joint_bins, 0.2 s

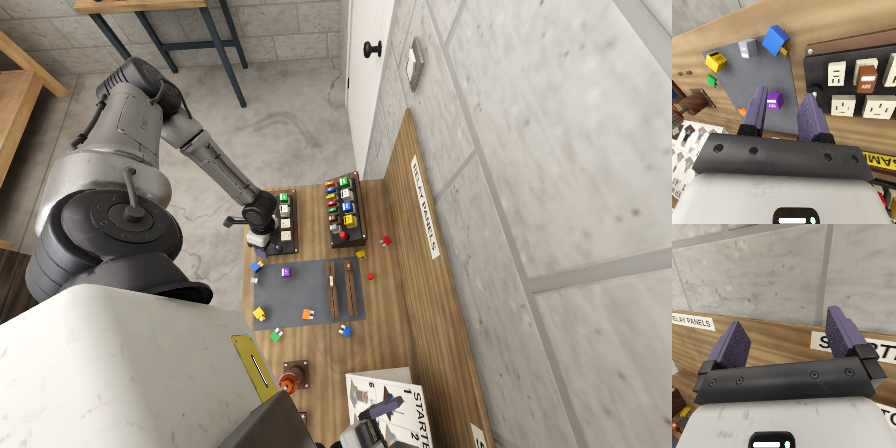R joints -59 -1 -19 135 12 39 138, 196 -156 393, 92 -11 38, -19 -97 17, 94. L joints 36 73 -107 114 62 -39 -6, 138 361 107, -29 -23 -93, 75 55 -37, 39. Torso joints 586. Base. Head 56 69. Camera 191 47 907, 20 30 -93, 83 -56 0

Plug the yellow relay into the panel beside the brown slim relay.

128 128 128 128 128 128 128 255 104 129 128 137 82 170 132 106 128 128 128 128 128 128
